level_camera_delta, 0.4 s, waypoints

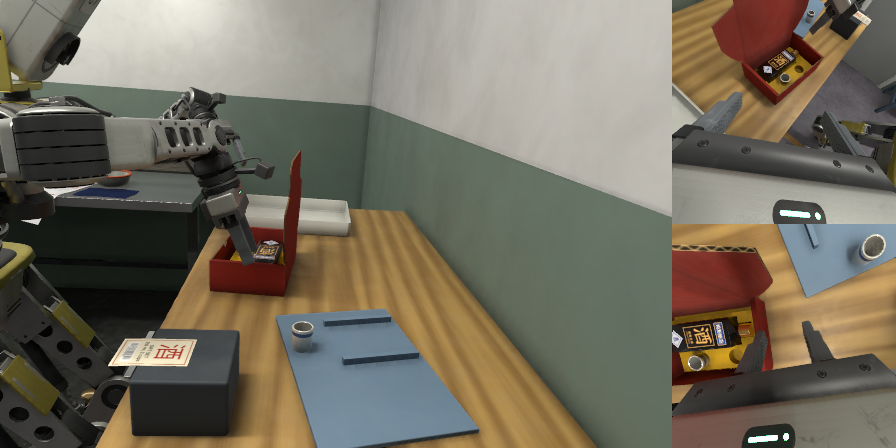R -134 305 803, 38 93 3, 7 0 -100, 50. L -269 208 1152, 44 62 -65, -83 0 -56, 110. Base. Camera 411, 2 29 96, 100 -7 0

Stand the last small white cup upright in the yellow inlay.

R594522366500515496504 L500500500500500500500 B500500500
